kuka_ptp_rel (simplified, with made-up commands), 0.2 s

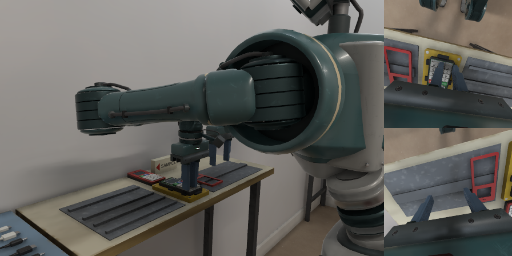R joints 84 49 -92 111 -96 85 -118, 424 -195 58, 0 0 -100, 0 100 0, 71. L joints 81 21 -93 108 80 -86 88, 374 20 41, 0 0 -100, 0 100 0, 21. Torso joints 342. Base. Camera -150 642 341, 63 -75 -17, -76 -65 2

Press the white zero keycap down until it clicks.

R: PTP_REL {A1 0.00, A2 -0.07, A3 -0.02, A4 -0.03, A5 -0.02, A6 0.01, A7 0.05}
L: PTP_REL {A1 0.75, A2 3.49, A3 0.84, A4 2.09, A5 0.94, A6 -0.63, A7 -1.55}
